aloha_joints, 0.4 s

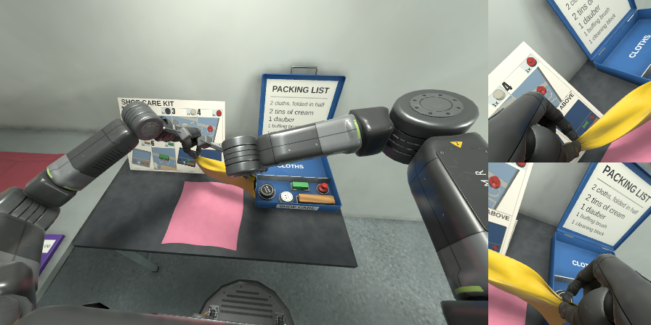R joints 95 10 -103 109 -124 93 -55, 425 25 180, 3 8 -100, 93 -37 0, 0, tips 16 39 123, 17 54 124, 6 45 63, -10 43 56, -22 42 51. L joints 50 50 -46 108 59 -71 25, 498 210 179, -4 -8 -100, -93 36 0, 0, tips 16 -38 123, 17 -52 124, 6 -45 62, -10 -43 56, -22 -42 51. Torso joints 342. Base. Head 5 48. Camera 77 8 631, 66 6 -75, 9 -100 0
[0.881, 0.881, -0.799, 1.881, 1.027, -1.245, 0.435, 0.00, 0.016, -0.038, 0.123, 0.017, -0.052, 0.124, 0.006, -0.045, 0.062, -0.010, -0.043, 0.056, -0.022, -0.042, 0.051, 1.661, 0.174, -1.806, 1.902, -2.157, 1.623, -0.962, 0.00, 0.016, 0.039, 0.123, 0.017, 0.054, 0.124, 0.006, 0.045, 0.063, -0.010, 0.043, 0.056, -0.022, 0.042, 0.051, 0.342, 0.000, 0.000, 0.000, 0.086, 0.837]

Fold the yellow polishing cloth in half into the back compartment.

[0.894, 0.819, -0.824, 1.908, 0.948, -1.293, 0.539, 0.00, 0.016, -0.047, 0.120, 0.018, -0.045, 0.121, 0.006, -0.045, 0.063, -0.010, -0.043, 0.056, -0.021, -0.042, 0.051, 1.671, 0.266, -1.825, 1.960, -2.184, 1.575, -1.012, 0.00, 0.016, 0.046, 0.121, 0.017, 0.049, 0.122, 0.006, 0.045, 0.063, -0.010, 0.043, 0.056, -0.022, 0.042, 0.051, 0.342, 0.000, 0.000, 0.000, 0.087, 0.837]
